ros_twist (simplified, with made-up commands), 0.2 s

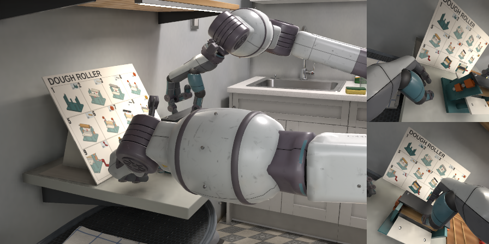R 710 259 1023, 2 0 -100, 100 -3 2, 21, tips 21 30 152, 23 86 154, 9 56 79. L 697 469 923, -6 -86 -51, -95 -10 28, 24, tips 22 -36 153, 30 -80 155, 6 -80 155. Base. Camera 235 1229 1249, 43 -87 -23, -90 -44 0

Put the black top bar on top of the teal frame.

right_twist: {linear: {x: 0.000, y: 0.000, z: 0.004}, angular: {x: 0.00, y: 0.00, z: 0.00}}
right_gripper: {position: 0.024}
right_thumb: {thumb_x: -0.018, thumb_y: -0.155, thumb_z: 0.041}
right_index: {index_x: -0.021, index_y: 0.145, index_z: 0.037}
right_middle: {middle_x: 0.000, middle_y: 0.000, middle_z: 0.000}
left_twist: {linear: {x: 0.000, y: 0.000, z: 0.000}, angular: {x: 0.00, y: 0.00, z: 0.00}}
left_gripper: {position: 0.024}
left_thumb: {thumb_x: 0.000, thumb_y: 0.000, thumb_z: 0.000}
left_index: {index_x: 0.000, index_y: 0.000, index_z: 0.000}
left_middle: {middle_x: 0.000, middle_y: 0.000, middle_z: 0.000}
cmd_vel: {linear: {x: 0.000, y: 0.000}, angular: {z: 0.00}}
